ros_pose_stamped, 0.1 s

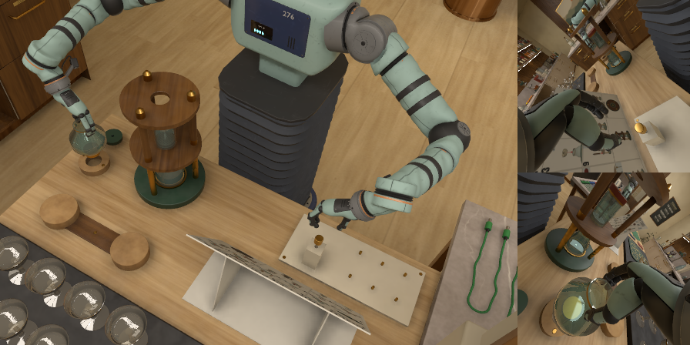R 478 -355 174, 1 0 -100, 23 97 1, 48, tips 12 9 105, 18 69 105, 3 69 105. L 421 357 234, 0 0 -100, -30 95 0, 40, tips 13 -13 104, 18 -65 105, 4 -66 105. Base. Camera 1004 438 1115, -56 -26 -79, -51 85 8
right_pose: {position: {x: 0.4784, y: -0.3548, z: 0.1743}, orientation: {x: 0.115, y: 0.993, z: 0.002, w: 0.004}}
right_gripper: {position: 0.0478}
right_thumb: {thumb_x: 0.0125, thumb_y: 0.0089, thumb_z: 0.1047}
right_index: {index_x: 0.0177, index_y: 0.0694, index_z: 0.1054}
right_middle: {middle_x: 0.0033, middle_y: 0.0692, middle_z: 0.1053}
left_pose: {position: {x: 0.4209, y: 0.3574, z: 0.2336}, orientation: {x: 0.152, y: -0.988, z: -0.002, w: 0.002}}
left_gripper: {position: 0.0401}
left_thumb: {thumb_x: 0.0125, thumb_y: -0.0128, thumb_z: 0.1044}
left_index: {index_x: 0.0175, index_y: -0.0654, index_z: 0.1054}
left_middle: {middle_x: 0.0035, middle_y: -0.0656, middle_z: 0.1049}
base: {forward: 0.0000, left: 0.0000, turn_left: 0.000}

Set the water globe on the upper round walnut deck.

right_pose: {position: {x: 0.4746, y: -0.3457, z: 0.2251}, orientation: {x: 0.124, y: 0.992, z: 0.002, w: 0.003}}
right_gripper: {position: 0.0330}
right_thumb: {thumb_x: 0.0145, thumb_y: 0.0373, thumb_z: 0.0986}
right_index: {index_x: 0.0169, index_y: 0.0502, index_z: 0.1025}
right_middle: {middle_x: 0.0040, middle_y: 0.0582, middle_z: 0.1032}
left_pose: {position: {x: 0.4206, y: 0.3579, z: 0.2334}, orientation: {x: 0.152, y: -0.988, z: -0.002, w: 0.002}}
left_thumb: {thumb_x: 0.0127, thumb_y: -0.0126, thumb_z: 0.1042}
left_index: {index_x: 0.0180, index_y: -0.0653, index_z: 0.1049}
left_middle: {middle_x: 0.0036, middle_y: -0.0657, middle_z: 0.1048}
